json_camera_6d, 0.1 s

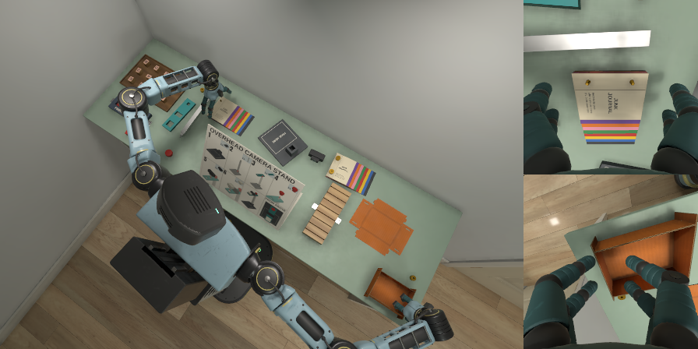R 516 482 1058, 8 24 97, -66 -72 23, 35, tips 19 -26 131, 19 26 131, -19 26 131, -19 -26 131. L -205 -329 1350, 1 30 95, 56 -79 24, 112, tips 19 76 125, 19 -76 125, -19 -76 125, -19 76 125. Base. Camera 2009, -2 -30 -95
{"right": {"position": [0.516, 0.482, 1.058], "rotation": [-0.750, 0.653, -0.104, -0.657, -0.717, 0.233], "gripper": 0.035, "thumb": [0.019, -0.026, 0.131], "index": [0.019, 0.026, 0.131], "middle": [-0.019, 0.026, 0.131], "ring": [-0.019, -0.026, 0.131]}, "left": {"position": [-0.205, -0.329, 1.350], "rotation": [-0.828, -0.532, 0.178, 0.561, -0.793, 0.240], "gripper": 0.112, "thumb": [0.019, 0.076, 0.125], "index": [0.019, -0.076, 0.125], "middle": [-0.019, -0.076, 0.125], "ring": [-0.019, 0.076, 0.125]}, "base": [0.000, 0.000, 0.000]}

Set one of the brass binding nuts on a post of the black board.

{"right": {"position": [0.516, 0.482, 1.058], "rotation": [-0.750, 0.653, -0.104, -0.657, -0.717, 0.233], "gripper": 0.036, "thumb": [0.019, -0.026, 0.131], "index": [0.019, 0.026, 0.131], "middle": [-0.019, 0.026, 0.131], "ring": [-0.019, -0.026, 0.131]}, "left": {"position": [-0.205, -0.333, 1.337], "rotation": [-0.828, -0.532, 0.178, 0.561, -0.792, 0.243], "gripper": 0.112, "thumb": [0.019, 0.076, 0.125], "index": [0.019, -0.077, 0.125], "middle": [-0.019, -0.077, 0.125], "ring": [-0.019, 0.076, 0.125]}, "base": [0.000, 0.000, 0.000]}
